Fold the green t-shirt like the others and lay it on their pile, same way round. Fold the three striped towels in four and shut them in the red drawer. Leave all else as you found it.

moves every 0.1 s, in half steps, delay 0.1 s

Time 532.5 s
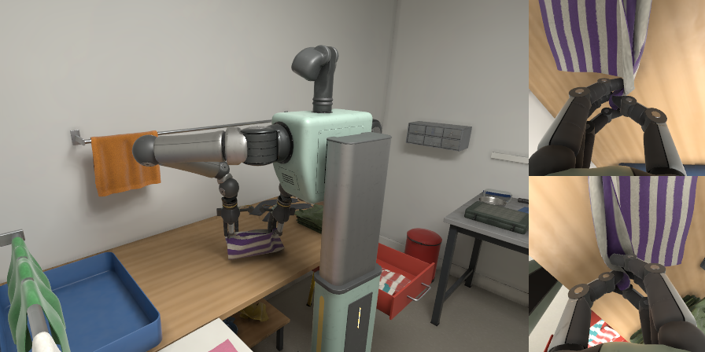C517 R512661557479596520479476595000t500500640i523500643m500515648r477494641e607633571 L466658550498596528513528405000t500502641i523501642m500487647r477506640e410557493

R502494510 L500494512
R502492522 L498488524
R502492530 L498488532
R502492532 L500488534
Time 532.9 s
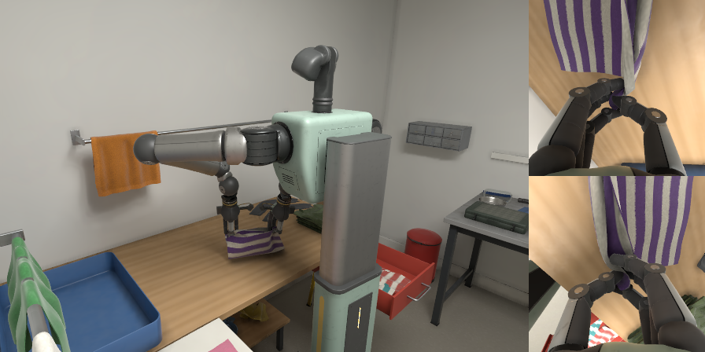C517 R512660561479596520479476595000t500500640i523500643m500515648r477494641e607633571 L465656554498596528513528405000t500502641i523501642m500487647r477506640e411556495

R502492536 L498490536
R502494538 L496492538
R500496538 L497494542498500500500i500506497
R499498540500500500500 L497498544e509490540
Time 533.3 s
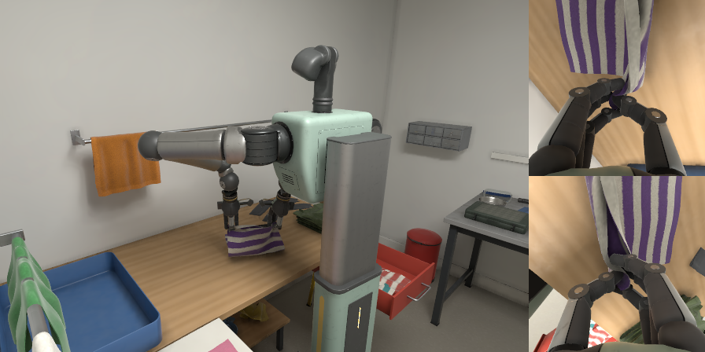C517 R512659569479596519479476595000t500500640i523500643m500515648r477494641e609634568 L465655562498596527513527405000t500502641i523501642m500487647r477506640e412555501

R499502542498500498500 L495504546496500500500
R499508544496500496500 L493510546494500500500
R497512544496500496500 L493514548494500498500
R497516542496498494500 L493518546494500498500
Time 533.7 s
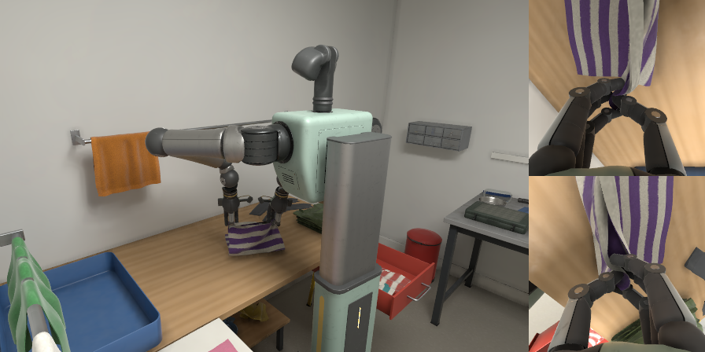C517 R511660578480597517478479595000t500500640i523500643m500515648r477494641e607635562 L464656573498597524513524404000t500502641i523501643m500487647r477506640e414554511

R497518540496498494500 L493520542494502498500
R498520538496500494500 L495522540494502498500
R498522536494500494500 L496526538492500500500
R498526532494500494500 L496530536492500500500
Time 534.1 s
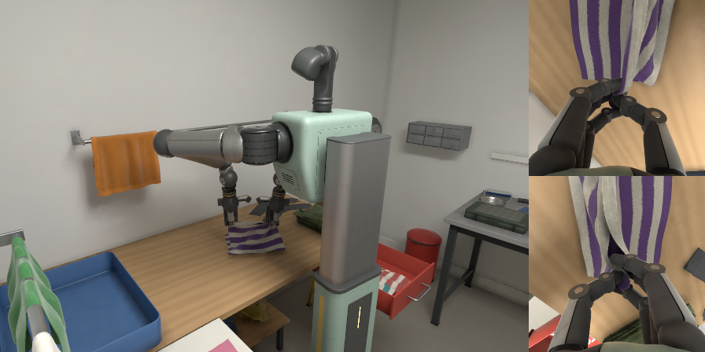C517 R510664587485598513477484596000t500500640i523500643m500515648r477494641e602636557 L462661582500598519513519403000t500502641i523502642m500487647r477506640e418556519

R498530530494500494500 L496532532492500498500e520514538
R498530528494500494500 L496532528492500498500e520512536
R498530524496500496500 L496532524492500498500e522514536
R500528522496500496500 L496532522494500498500m500522491
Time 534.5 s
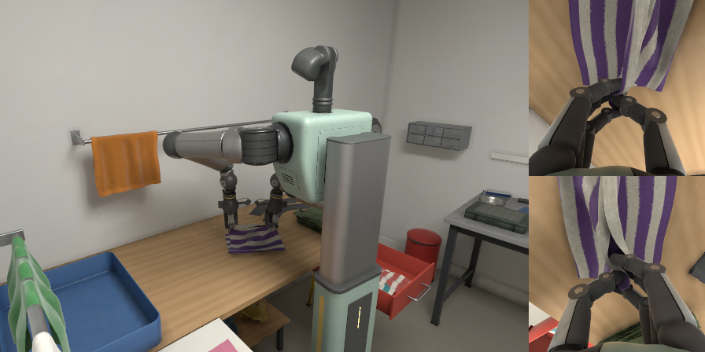C517 R509671594489599508477490597000t500500640i523500643m500515648r477494641e596637553 L462669589501599512513512402000t500502641i523502642m500487647r477506640e423560528

R500528518496500496500 L496530520494500500500
R500528516496500496500 L496530516494500500500
R502526514496500496500 L498528514496500498500t500482488
R502524510496500496500 L498526512496500498500
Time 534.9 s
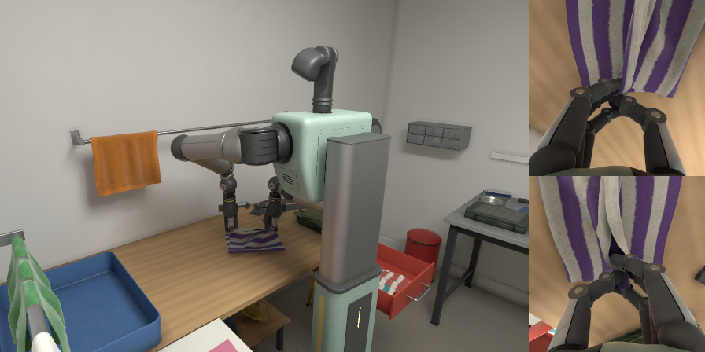C517 R509677598492600504477494597000t500500640i523500643m500515648r477494641e592637552 L461676594502600507513507401000t500502641i523502642m500487648r477506640e428564534

R502522508498500496500 L498524510496500500500
R500518508498500496500 L498520506496500500500
R502510504 L498510502
R502502500
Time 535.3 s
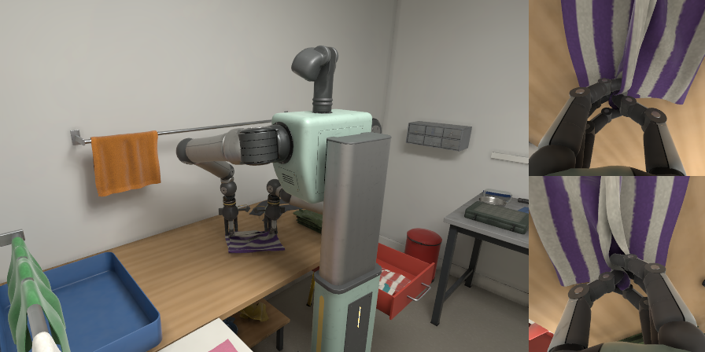C517 R509682600495600502477497597000t500500640i523500643m500515648r477494641e589637552 L461681596503600504514503401000t500502641i523502642m500487648r477506640e431567537

L500498498
hold
L500496498
R504488496502500502500 L500486494502500502500
